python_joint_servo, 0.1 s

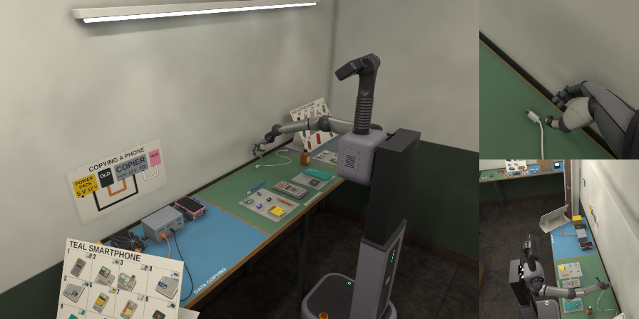R joints 88 22 68 43 116 33 -166, 705 -91 76, -3 31 -95, 99 10 0, 26, tips 12 20 104, 20 59 106, 5 59 105, -8 34 55. Torso joints 813. Base. Camera -451 1239 917, 63 -64 -44, -73 -68 -5
arm.servo_j([1.537, 0.377, 1.191, 0.756, 2.019, 0.584, -2.905])
arm.gripper.move(0.026)
arm.move_thumb(0.012, 0.020, 0.104)
arm.move_index(0.020, 0.059, 0.106)
arm.move_middle(0.005, 0.059, 0.105)
arm.move_ring(-0.008, 0.034, 0.055)
torso.move(0.813)
base.move(0.000, 0.000, 0.000)

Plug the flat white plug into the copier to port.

arm.servo_j([1.511, 0.353, 1.172, 0.746, 2.002, 0.547, -2.864])
arm.gripper.move(0.027)
arm.move_thumb(0.012, 0.020, 0.105)
arm.move_middle(0.005, 0.060, 0.105)
